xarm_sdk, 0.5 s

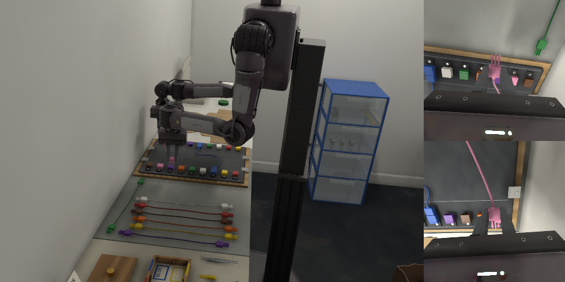R 516 -171 105, 0 1 -100, 98 21 0, 21. L 380 76 107, 1 0 -100, 98 21 1, 21. Base. Camera -97 1440 852, 20 -89 -42, -97 -25 6
right.set_servo_cartesian([516.4, -171.1, 104.5, 180.0, -0.4, 102.1])
right.set_gripper_position(159)
left.set_servo_cartesian([379.9, 75.6, 107.3, 179.6, -0.1, 101.9])
left.set_gripper_position(159)
base.move(0.0, 0.0, 0.0)

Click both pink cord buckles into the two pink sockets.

right.set_servo_cartesian([515.9, -168.6, 105.9, 179.9, 0.1, 102.2])
right.set_gripper_position(0)
left.set_servo_cartesian([378.8, 77.3, 107.6, 179.6, 0.1, 101.9])
left.set_gripper_position(0)
base.move(6.9, -9.0, -3.2)
